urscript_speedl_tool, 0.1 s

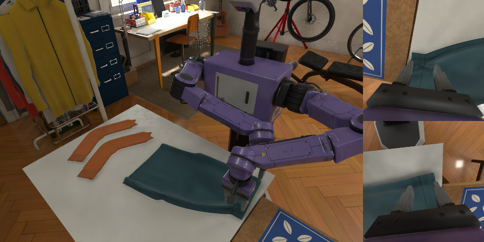R 242 712 576, 0 100 0, 80 0 -60, 52. L 154 712 460, 0 100 0, -80 0 60, 52. Base. Camera 1567, -3 60 80, 100 5 0

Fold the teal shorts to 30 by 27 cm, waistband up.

speedl(in_tool([0.001, -0.003, 0.011, 0.00, 0.00, 0.00]), a=5) # right
rq_move(107) # right
speedl(in_tool([-0.003, 0.000, 0.016, 0.00, 0.00, 0.00]), a=5) # left
rq_move(107) # left
set_base([0.000, 0.000, 0.00])
